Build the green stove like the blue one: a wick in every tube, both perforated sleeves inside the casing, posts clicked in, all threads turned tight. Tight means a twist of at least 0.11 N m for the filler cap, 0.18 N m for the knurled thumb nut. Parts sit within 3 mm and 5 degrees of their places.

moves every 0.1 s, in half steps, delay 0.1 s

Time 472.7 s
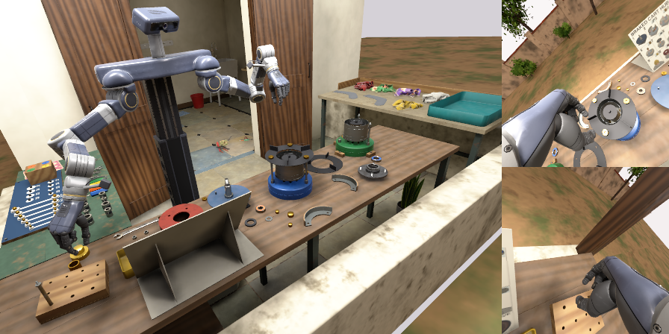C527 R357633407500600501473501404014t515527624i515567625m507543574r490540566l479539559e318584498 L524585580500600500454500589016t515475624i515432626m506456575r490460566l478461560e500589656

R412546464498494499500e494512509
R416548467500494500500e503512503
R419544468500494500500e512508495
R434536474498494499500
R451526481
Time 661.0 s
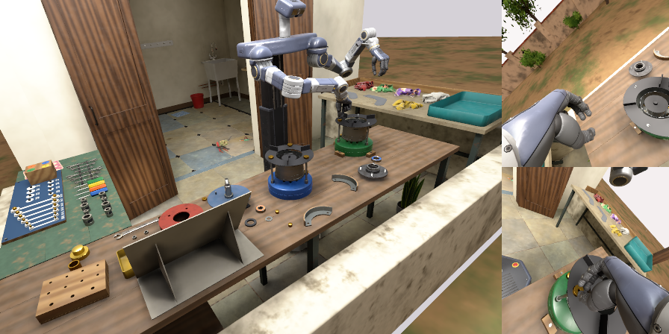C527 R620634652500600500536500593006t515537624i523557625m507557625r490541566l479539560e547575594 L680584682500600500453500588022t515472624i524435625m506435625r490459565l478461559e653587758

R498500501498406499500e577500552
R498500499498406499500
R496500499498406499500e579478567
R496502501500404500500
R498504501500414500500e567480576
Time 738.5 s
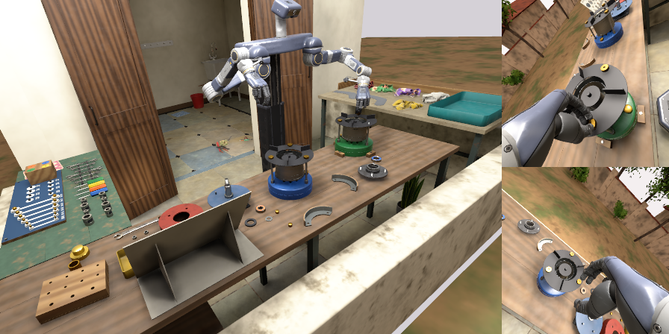C527 R506584585500600500562500421038t515520625i524573625m506573626r490540566l479539560e441580644 L654635673501600500542500591004t516463625i523443626m506445624r490460566l478461560e659573769

L502508501499608502500i500501499m501491504e538522413
L500508500499610502500e541500399
L500508500500610500500t498500499i501501499m501491504e537492394
L500506500500610500500m501490505e530484388
L500506500500610500500e522476388
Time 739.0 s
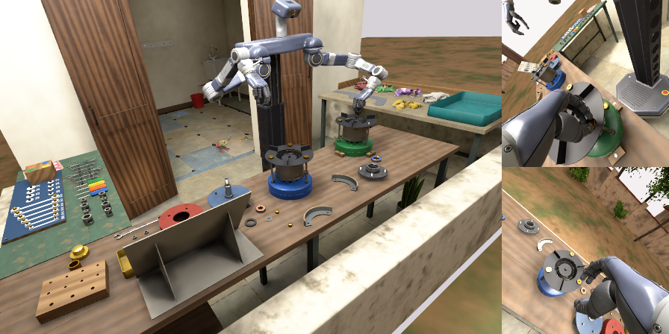C527 R506584585500600500562500421038t515520625i524573625m506573626r490540566l479539560e441580644 L654636673501600500599500515004t514462624i524442625m506445624r490460566l478461560e668573744

L498504499500602500500t501501500m500490505
L498496501502564501500i499502500m500489505e505482441
L498488501502518501500i499503500
L499488504500460500500i499502500
L499490504500416500500i500499500m500502499
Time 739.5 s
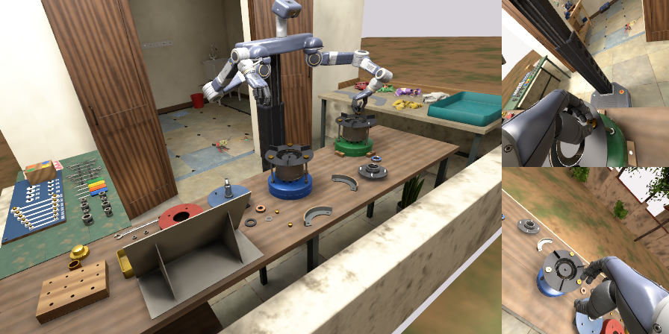C527 R506584585500600500562500421038t515520625i524573625m506573626r490540566l479539560e441580644 L654634673500600500593500462009t515463624i524444625m506435629r490460566l478461560e670569735

L500494506500396500500m500507496
L501498504500392500500m500507496e477516603
L499500502500392500500m500504498
L499500502500392500500e463502600
L499500502498392499500m500501500
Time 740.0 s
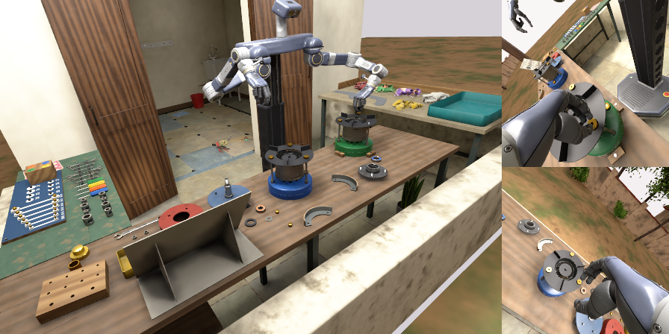C527 R506584585500600500562500421038t515520625i524573625m506573626r490540566l479539560e441580644 L654633673500600501583500555006t515463624i524443625m506442625r490460566l478461560e663573761

L499500504501396498500e463476577
L499498502501410498500
L499500502500426500500
L499500502498432499500
L499500502500434500500e494480509
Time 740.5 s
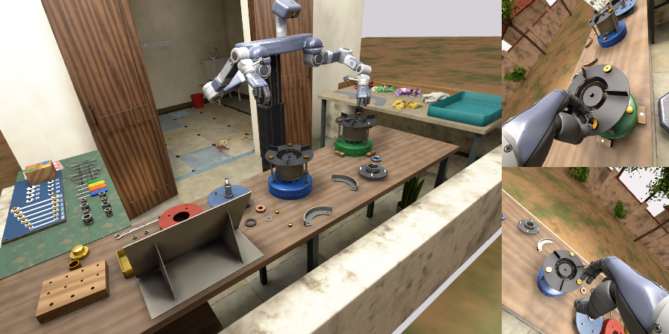C527 R506584585500600500562500421038t515520625i524573625m506573626r490540566l479539560e441580643 L654634674500600501514499599006t515463624i524443625m506443625r490460566l478461560e656565774

L498500501500436500500
L498500501500434500500e495540503
L499500502500428500500
L502500501501414498500
L502500501501404498500
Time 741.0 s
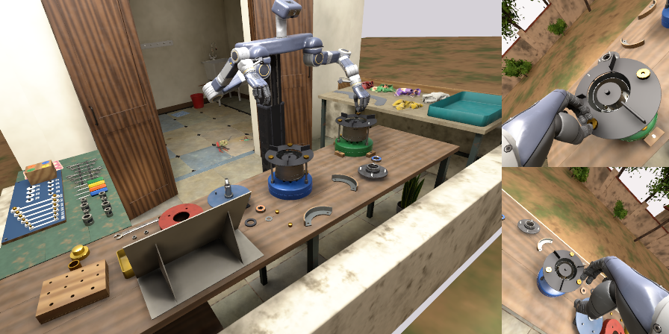C527 R506584585500600500562500421038t515520625i524573625m506573626r490540566l479539560e441580644 L654634674499600501453499588006t515463624i524443625m506443625r490460566l478461560e655577773

L502502501499396498500
L500502500501404496500
L498502501502444499500
L499502504502482499500
hold
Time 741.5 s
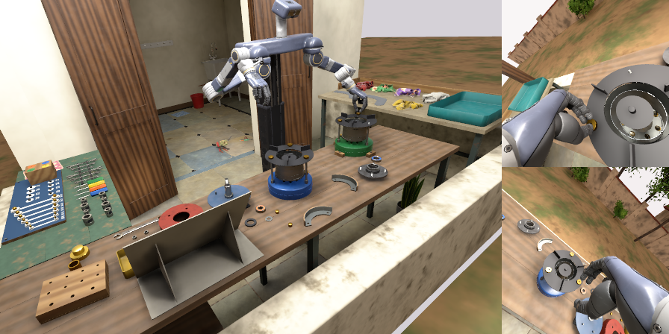C527 R506584585500600500562500421038t515520625i524573625m506573626r490540566l479539560e441580644 L654634673500600500406500535006t515463624i524443625m506443625r490460566l478461560e658594755

hold
L499500502500500500500
hold
L500506500
L499516502500502500500
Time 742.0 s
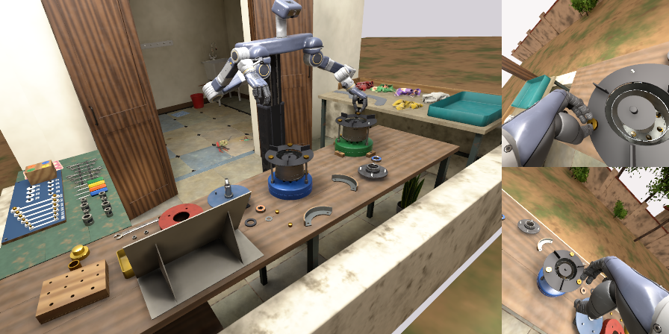C527 R506584585500600500562500421038t515520625i524573625m506573626r490540566l479539560e441580644 L654634673500600500406500535006t515463624i524443625m506443625r490460566l478461560e658594755

L501516502500532500500e495474542
L501512504501576502500e490434584
L503512505501600502500t501501501e484410597
L502514507499604502500e488390575
L505512505499592502500
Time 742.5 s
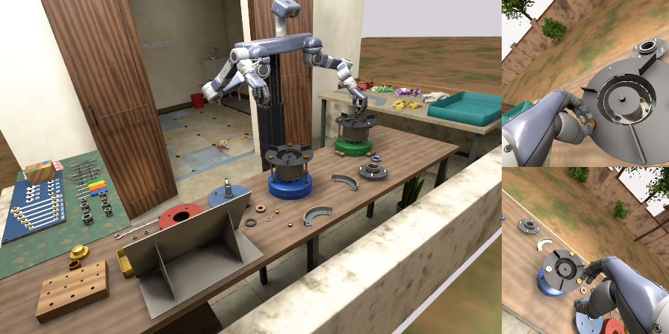C527 R505584585500600500562500421038t515520625i524573625m506573626r490540566l479539560e441580644 L653635673500600501439499579003t516461624i524443625m506444625r490460566l478461560e656575772

L505512503500570500500t499504501
L505512503498556499500m500498501
L505512503498554501500t497505501
L505512503500552500500
Re500500500 L507510504500552500500t497505502m500498502e502524499
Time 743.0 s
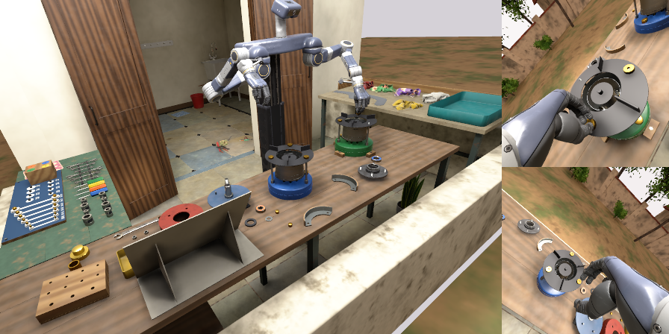C527 R505584585500600500562500421038t515520625i524573625m506573626r490540566l479539560e441580644 L653635673500600500496500600004t517462624i524443625m506444625r490460566l478461560e659554770

L505510503500554500500m500497502e495578511
L505510503498554501500t496505502e492598506
L503510503498564501500e500588485
L503512503500586500500t495506501e518560455
L504510501500604500500e534534426
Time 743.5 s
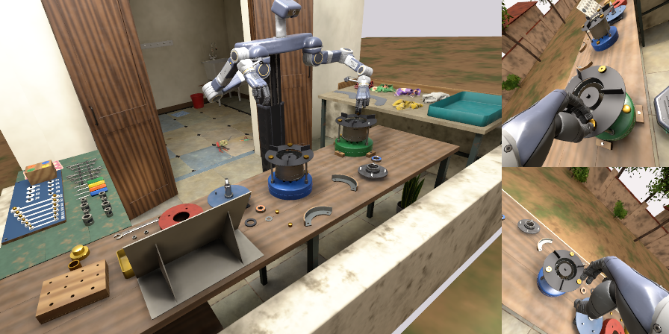C527 R505584585500600500562500421038t515520625i524573625m506573626r490540566l479539560e441580644 L654635673500600500548500588004t517462625i524443625m506443626r490460566l478461560e660572767

L504510501499610502500e539516409
L504510499499610502500t495507501e537502398
L504510499499610502500e531498392
L502510499498608499500e524490395
L502510499498608499500t495507501e516488394
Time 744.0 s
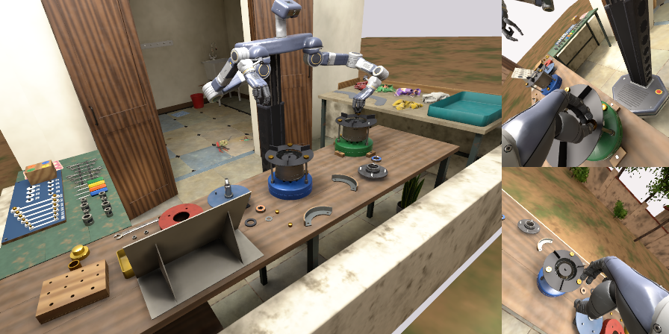C527 R506584585500600500562500421038t515520625i524573625m506573626r490540566l479539560e441580644 L654635674500600500600500506005t516463624i524443625m506443626r490460566l478461560e669572742

L502504499500590500500m501498501e508488415
L501494496499548502500t495507501
L500488500500494500500t501498500
L498486506500440500500t503495499m499500500e497504549
L500492508500406500500t504495499m499502499e490514584
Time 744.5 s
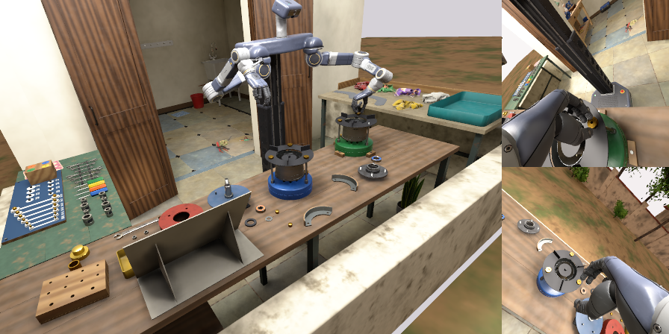C527 R506585584500600500562500421038t515520625i524573625m506573626r490540566l479539560e441580644 L654634672500600500595500468011t512467625i524442625m507441626r490460566l478461560e669571736

L500496506500394500500
L499498504500392500500
L499500502500392500500e465514600
L500500500500392500500
L499500502500392500500e460486587
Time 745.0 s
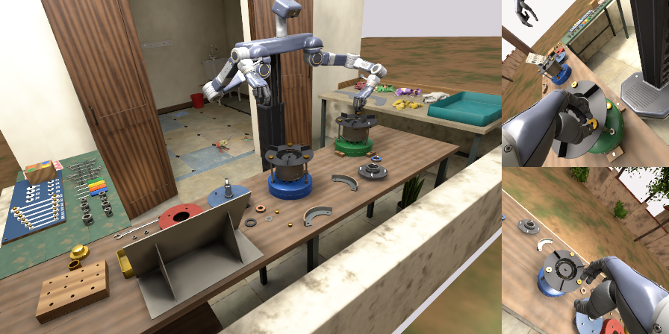C527 R506584585500600500562500421038t515520625i524573625m506573626r490540566l479539560e441580644 L654634673500600501579500562006t515464624i524442625m506443625r490460566l478461560e661575763

L497500503500400500500
L497500503500418500500
L499500502501430498500
L500500500501434498500e499446512
L500500500500436500500
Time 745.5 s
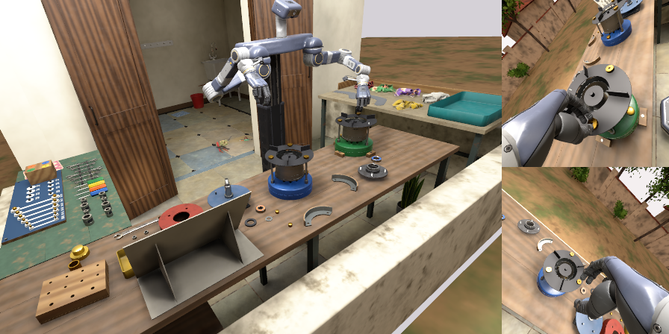C527 R506584585500600500562500421038t515520625i524573625m506573626r490540566l479539560e441580643 L654634674500600501510499600006t515464624i524442625m506443625r490460566l478461560e656565775

L498500501500436500500e498508501
L497498503498436499500
L499500502498426499500
L501500502501410498500
L502500501501400498500
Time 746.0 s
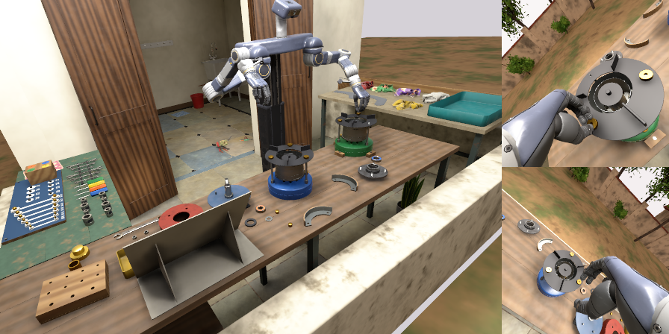C527 R506584585500600500562500421038t515520625i524573625m506573626r490540566l479539560e441580644 L653634674499600500448499586006t515464624i524442625m506443625r490460566l478461560e655579772

L502502499501394498500e524590395
L500504500501416498500
L499502502502458499500
L499500504502488499500
L498500506
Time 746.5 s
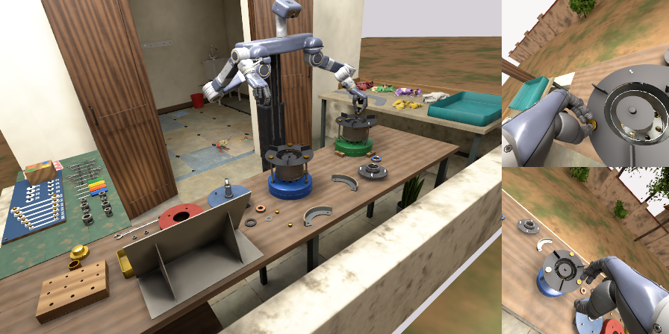C527 R506584585500600500562500421038t515520625i524573625m506573626r490540566l479539560e441580644 L654634673500600500406500535006t515464624i524442625m506443625r490460566l478461560e659593755

hold
hold
hold
hold
L502500501
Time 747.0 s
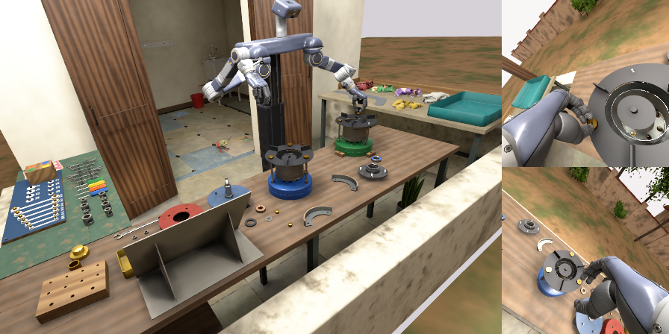C527 R506584585500600500562500421038t515520625i524573625m506573626r490540566l479539560e441580644 L654634673500600500406500535006t515464624i524442625m506443625r490460566l478461560e659593755

L502500501
hold
hold
hold
L499510502
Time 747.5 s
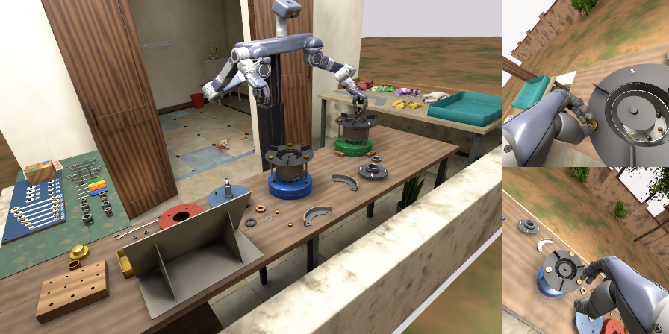C527 R506584585500600500562500421038t515520625i524573625m506573626r490540566l479539560e441580644 L654634673500600500406500535006t515464624i524442625m506443625r490460566l478461560e659593755

L499518502500508500500
L499514502500544500500e496464555
L499512504501584502500e488428592
L499512504501604502500e485402593
L499512504501604502500t500497500m501498502e493388566
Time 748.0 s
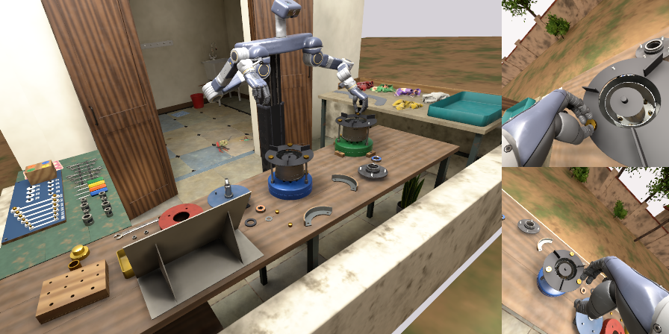C527 R505584585500600500562500421038t515520625i524573625m506573626r490540566l479539560e441580644 L654635673501600501436500577007t515465625i524442625m506444624r490460566l478461560e657579769

L501512504499584502500e501394529
L501510504499562502500t499497499
L501510504499554502500
L501510504499552502500t499497499
L503510505499550502500t499496499m500497503
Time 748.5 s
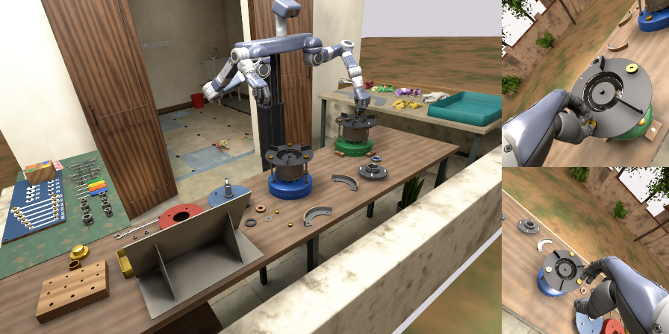C527 R505584585500600500562500421038t515520625i524573625m506573626r490540566l479539560e441580644 L654636673500600500493500600007t516465625i524443625m507444624r490460566l478461560e659553770

L503510505499550502500e499534502
L503510505499550502500t498495499e494582513
L503510505499552502500m500496503e494598509
L503510503499560502500e499594489
L501510502500582500500t498495498e513576460
